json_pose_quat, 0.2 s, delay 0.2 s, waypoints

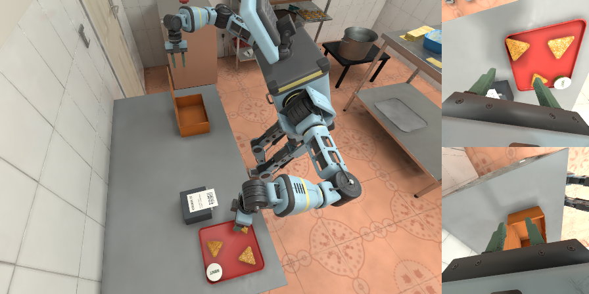R 576 -249 215, 0 22 -98, -100 -2 0, 40. L 384 593 115, 17 -4 -98, 31 95 1, 79. Base. Camera 476 850 911, -7 -59 -81, -99 12 -1
{"right": {"position": [0.576, -0.249, 0.215], "rotation": [0.077, -0.712, 0.694, 0.077], "gripper": 0.040}, "left": {"position": [0.384, 0.593, 0.115], "rotation": [0.088, 0.155, 0.984, -0.007], "gripper": 0.079}, "base": [0.000, 0.000, 0.000]}

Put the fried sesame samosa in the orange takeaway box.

{"right": {"position": [0.578, -0.256, 0.220], "rotation": [0.069, -0.743, 0.661, 0.078]}, "left": {"position": [0.361, 0.694, 0.076], "rotation": [0.087, 0.159, 0.984, -0.003]}, "base": [-0.001, 0.000, 0.000]}
